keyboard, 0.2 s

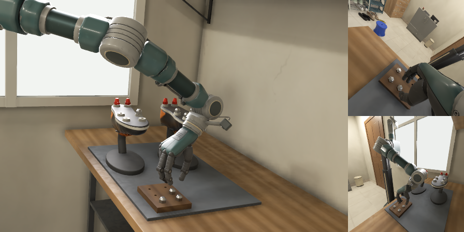R 48 461 1115, 1 100 0, -79 1 -61, 30, tips 15 24 124, 24 70 125, 6 69 126, -10 40 66, -22 39 59. Base. Camera 533, 2 25 97, 100 -10 0

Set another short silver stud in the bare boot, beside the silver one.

> a1 f1
